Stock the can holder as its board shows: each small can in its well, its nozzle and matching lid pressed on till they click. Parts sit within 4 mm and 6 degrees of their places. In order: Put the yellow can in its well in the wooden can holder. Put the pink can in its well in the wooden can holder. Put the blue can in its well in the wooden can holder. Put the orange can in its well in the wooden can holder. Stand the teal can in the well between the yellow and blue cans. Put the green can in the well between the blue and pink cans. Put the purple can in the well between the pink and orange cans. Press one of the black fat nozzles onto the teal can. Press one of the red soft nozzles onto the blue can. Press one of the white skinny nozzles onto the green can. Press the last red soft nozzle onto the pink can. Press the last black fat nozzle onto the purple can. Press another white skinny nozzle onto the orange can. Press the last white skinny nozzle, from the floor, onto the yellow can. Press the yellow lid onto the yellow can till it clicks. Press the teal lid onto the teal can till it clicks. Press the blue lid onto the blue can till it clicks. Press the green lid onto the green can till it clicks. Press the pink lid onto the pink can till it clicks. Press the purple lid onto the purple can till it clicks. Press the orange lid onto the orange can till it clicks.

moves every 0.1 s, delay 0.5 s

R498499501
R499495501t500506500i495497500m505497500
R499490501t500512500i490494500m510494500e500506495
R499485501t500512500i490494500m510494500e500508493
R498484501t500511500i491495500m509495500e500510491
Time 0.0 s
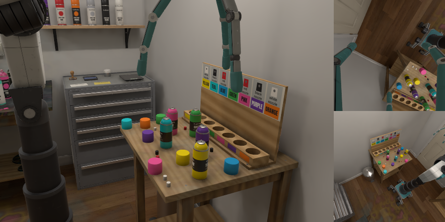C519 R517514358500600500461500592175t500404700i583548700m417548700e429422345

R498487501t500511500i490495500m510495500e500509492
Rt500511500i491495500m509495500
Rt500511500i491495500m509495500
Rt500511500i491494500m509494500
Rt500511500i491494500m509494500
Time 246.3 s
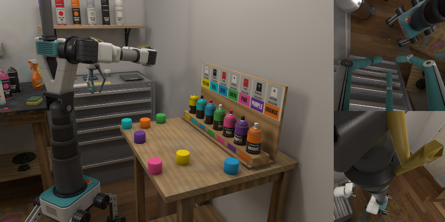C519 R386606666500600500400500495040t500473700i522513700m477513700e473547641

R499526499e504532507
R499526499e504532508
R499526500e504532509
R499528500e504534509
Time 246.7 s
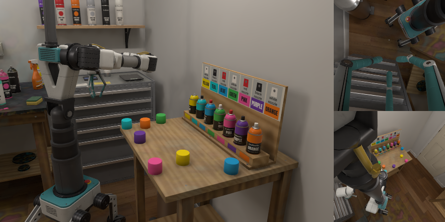C519 R386615665500600499400500495040t500473700i522513700m477513700e473557643

R499529500499500500500e504535509
R499530500498500501500e505537508
R499534500497500502500e505540507
R499537500496500502500e506543507
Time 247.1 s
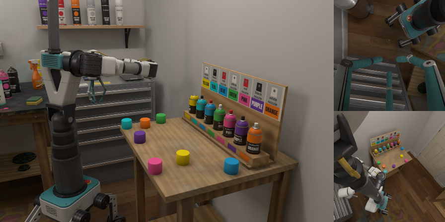C519 R386623665500600499400500495040t500473700i522513700m477513700e474567646

R499539500496500502500e506546507
R499542500495500502500e506548506
R499541500495500502500e506547506
R499539500495500502500e506546506
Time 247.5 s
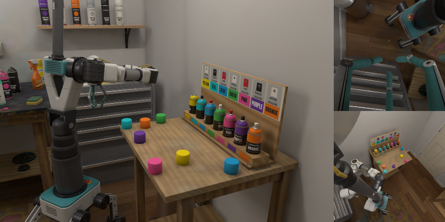C519 R386633666499600499400499495040t500473700i522513700m477513700e474577649

R499538500495500503500e506546506
R499540500495500503500e506548506
R499542499495500503500e506551505
R498542499494500503500e506551505
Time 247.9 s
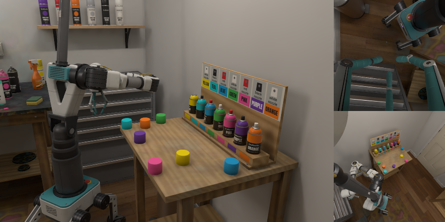C519 R386645665497600494400497495040t500473700i522513700m477513700e475591652

R498541498494500503500e505550505
R498538498495500502500e505547506
R498534498495500502500e505544508
R498527498496500502500e504538508
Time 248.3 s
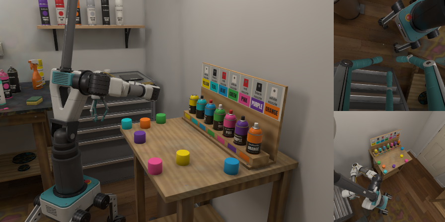C519 R386658665494599488400493495040t500473700i522513700m477513700e477606654

R498521499e504530505
R499514499498500501500e503520502
hold
hold
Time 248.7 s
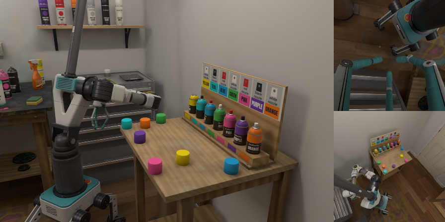C519 R385671664491598482401490496040t500473700i522513700m477513700e478622656

hold
hold
R499513499e507495497
R500527500e509498493
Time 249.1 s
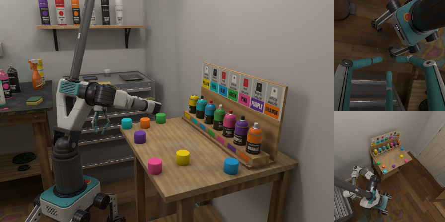C519 R385679664489597479401488496040t500473700i522513700m477513700e479632659

R501545500e508510486
R501558501e505524479
R501568499501500499500e502532475
R500572499503500499500
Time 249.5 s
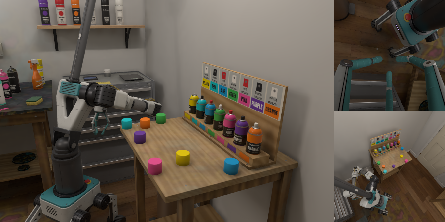C519 R385679664489597478401488496040t500473700i522513700m477513700e479633659

R500574498504500498500
R499575498505500498500
R499575498506500498500e492537472
R499575497506500497500e490536472
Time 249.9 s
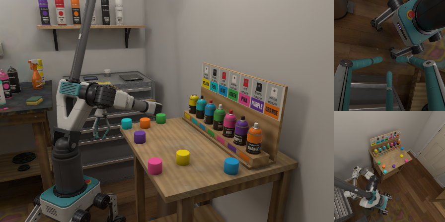C519 R385691664489597478401488496040t500473700i522513700m477513700e480635657

R499574497506500497500
R499574498506499497500
R499574498506499497500
R499575498506500498500
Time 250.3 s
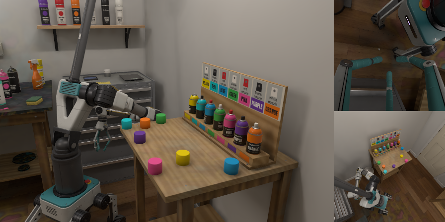C519 R386714664490598480401489496040t500473700i522513700m477513700e479646649

R499574498506500498500
R499574498506500498500
R499574498506500497500e478524487
R499574497505500497500e475523488
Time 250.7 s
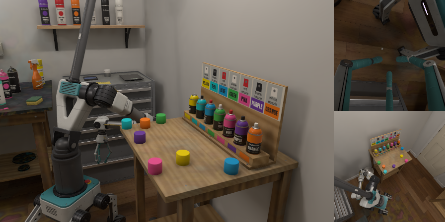C519 R386738664493599486400493496040t500473700i522513700m477513700e475656642

R499572498505500497500e473522489
R499568498505499498500e472522488
R500557499505499498500e475518490
R500544499
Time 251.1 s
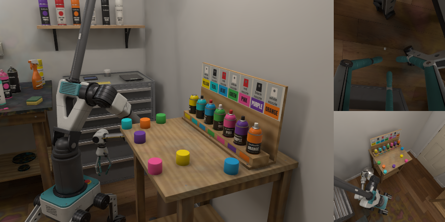C519 R386762664496600491400495495040t500473700i522513700m477513700e469665636

R500527499503500499500
hold
hold
hold
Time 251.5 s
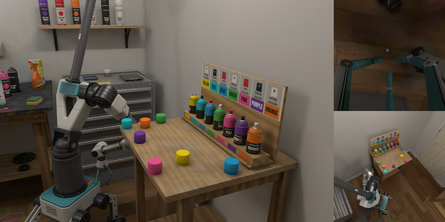C519 R385785664499600496400499495040t500473700i522513700m477513700e461672632

hold
hold
hold
R500499500
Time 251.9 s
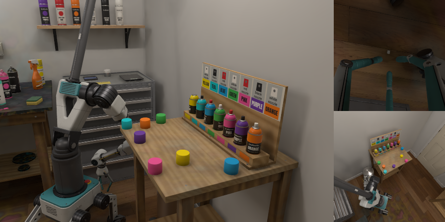C519 R386797664500600499400500494040t500473700i522513700m477513700e455676630

R501500501
hold
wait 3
R498502498e499507492
R497510496499500501500e495523476
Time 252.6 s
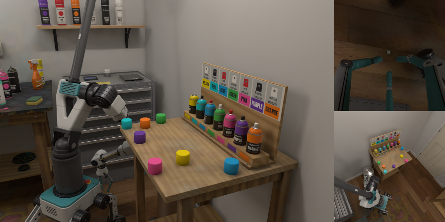C519 R386797664500600500400500494040t500473700i522513700m477513700e455676630

R497519494e491539462
R498526496e487548456
R501526499e486549457
R502520503501500499500e484543461
R504510505e485529467
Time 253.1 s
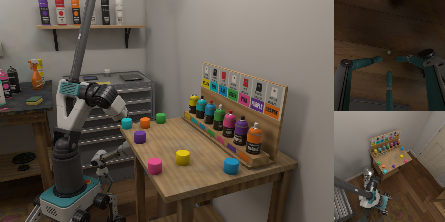C519 R386798664500600500400500494040t500473700i522513700m477513700e455676630

Re489515478
hold
R501500500501500499500
hold
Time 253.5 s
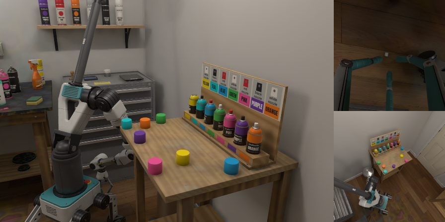C519 R385805662499600498400499494040t500473700i522513700m477513700e452689618

hold
hold
R498502500500504500500
R498505501500509500500
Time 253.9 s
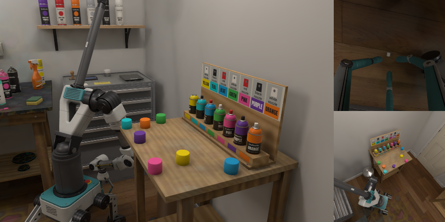C519 R386807664499600499400499494040t500473700i522513700m477513700e448697609

R497508502500515500500
R497510503500518500500
R497511503500520499500
R497512503500521499500
R498512503500522499500
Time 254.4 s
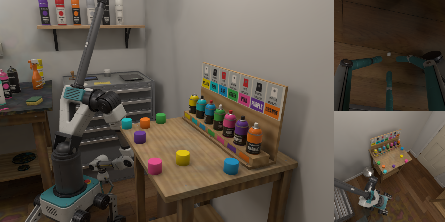C519 R386807664500600500400500495040t500473700i522513700m477513700e448697609

R497512504501522500500
R497512503501521500500
R497512503501521500500
R496512503500521500500
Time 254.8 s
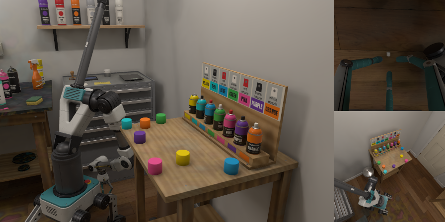C519 R385810665500600499401500512040t500473700i522513700m477513700e443698607

R497512504500522500500
R497512504500522500500
R497512503500522500500
R498512503500521499500
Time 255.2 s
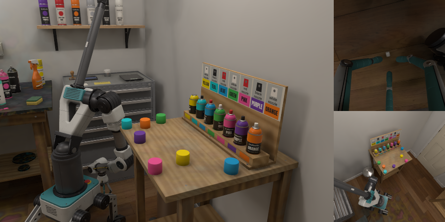C519 R384814666500600500406500535040t500473700i522513700m477513700e438699606

R497511503500520499500
R498510502501518499500
R497508502501514500500
R500505501501509500500
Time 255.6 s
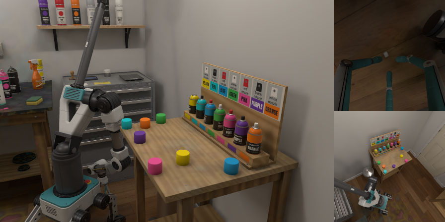C519 R383818667500600500417500556040t500473700i522513700m477513700e432700605

R499502501
R500500500500502500500e501500503
Re502500504
R500499500
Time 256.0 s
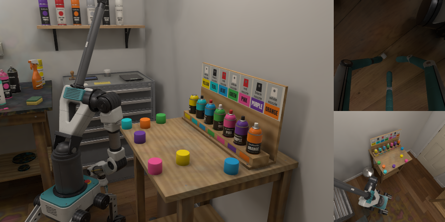C519 R382822668500600500432500573040t500473700i522513700m477513700e426701605

hold
hold
hold
hold
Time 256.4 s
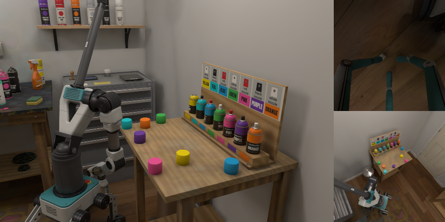C519 R382824668500600500438500579040t500473700i522513700m477513700e424701605

Re505500505
Re514498513
Re523497521
R500499500e527495527
Re528493530
Re527492532
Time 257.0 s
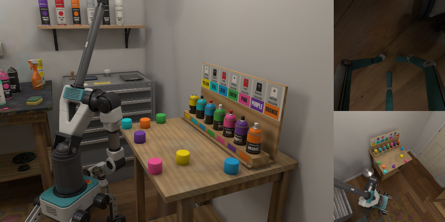C519 R382824668500600500438500579040t500473700i522513700m477513700e425701605

Re524490534
Re522489535
Re519488537
R502500498500498500500e516489530
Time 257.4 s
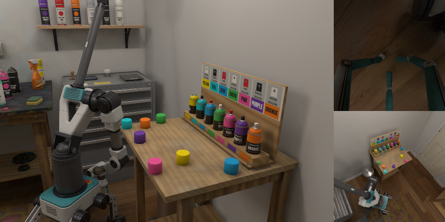C519 R382824669500600500438500579040t500473700i522513700m477513700e430700610

R502501495502495500500e514492518
R504501491504491501500e513496504
R505502488507487501500e514498493
R506503486509484500500e515499488
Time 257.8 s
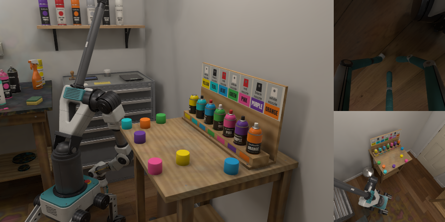C519 R382824669500600501438500579040t500473700i522513700m477513700e438697620

R505503484510481500500
R506504482510480499500
R506503482511480499500
R506504482511480498500
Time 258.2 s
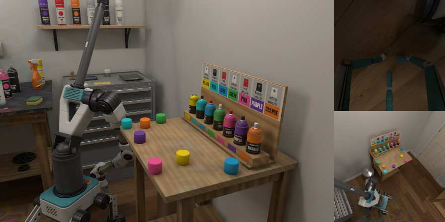C519 R383824668500600502435498576040t500473700i522513700m477513700e443695627

R505503483511481498500
R505503485509484498500
R504502488507487498500
R503501492505491499500e503501488
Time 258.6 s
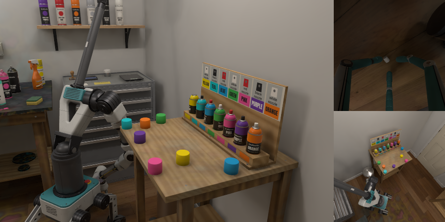C519 R385825664499599512422491562040t500473700i522513700m477513700e447694623

Re501501491
R500500498
hold
hold
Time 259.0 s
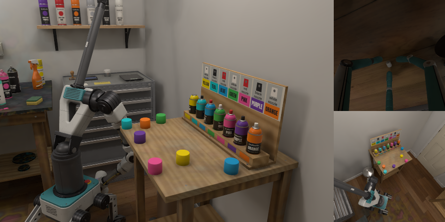C519 R386826659497597523411487543040t500473700i522513700m477513700e451695618

hold
hold
hold
hold
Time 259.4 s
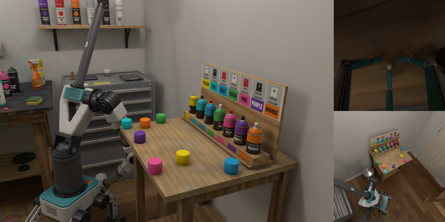C519 R387827657496596527407486535040t500473700i522513700m477513700e451695615

R501499501
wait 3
R500498502496500499500
R499498504492500498500
R498497506489500498500
R497497505486500498500
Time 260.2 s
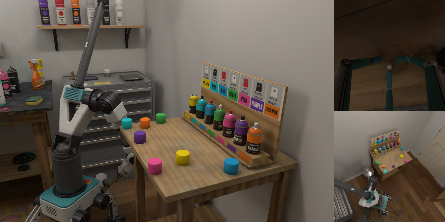C519 R387827658496596527408486535040t500473700i522513700m477513700e451695615

R498497505486499498500
R498497505486499498500
R498498504488499498500
R498500503489500498500
R499503503
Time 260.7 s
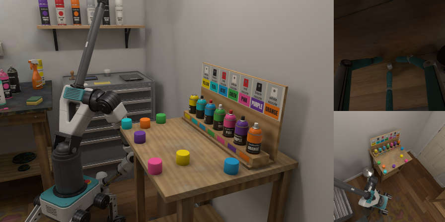C519 R387827658497598521407489536040t500473700i522513700m477513700e451694618

R499507502
R499507503
R498506504
R497504506
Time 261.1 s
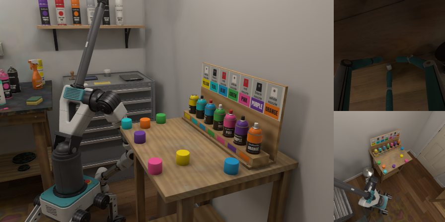C519 R387826659499600507407496537040t500473700i522513700m477513700e449693626

R497502506
R496502507
R497502507
R497504507e491500508
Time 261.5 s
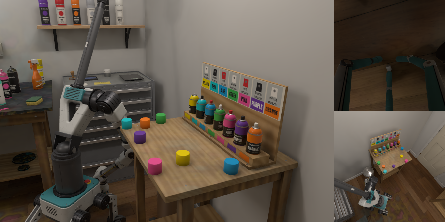C519 R386828659500600501407500537040t500473700i522513700m477513700e446693629

R497504507
R497503507
R497500507
R498493507
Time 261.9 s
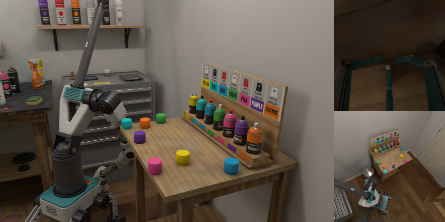C519 R385829661500600500407500537040t500473700i522513700m477513700e444693630

R498485507
R497478506
R498475505
R499480503
